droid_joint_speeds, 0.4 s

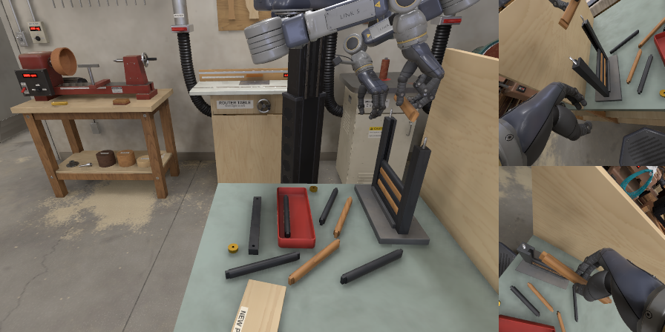R joints 40 91 -74 91 91 -84 -3, 492 -133 363, -14 -22 -97, 58 77 -26, 12, tips 15 33 125, 23 60 125, 5 59 126, -10 43 56, -22 41 51. L joints -14 106 -115 132 65 -92 149, 254 3 247, -1 0 -100, -100 0 1, 33, tips 15 -23 124, 23 -71 125, 6 -70 125, -10 -41 66, -22 -39 59. Torso joints 690. Base. Camera 973 -791 578, -80 37 -47, 44 90 -3

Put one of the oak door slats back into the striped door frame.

[-0.29, -0.16, -0.24, -0.03, -0.15, 0.07, 0.01, 1.00, -0.003, -0.002, 0.000, 0.000, 0.000, 0.000, 0.000, -0.003, -0.002, 0.000, 0.000, 0.000, 0.000, 0.000, 0.000, -0.01, -0.02, -0.02, -0.01, -0.02, 0.00, 0.01, 0.65, 0.000, 0.000, 0.000, 0.000, 0.000, 0.000, 0.000, 0.000, 0.000, 0.000, 0.000, 0.000, 0.000, 0.000, 0.000, 0.005, 0.000, 0.000, 0.000]
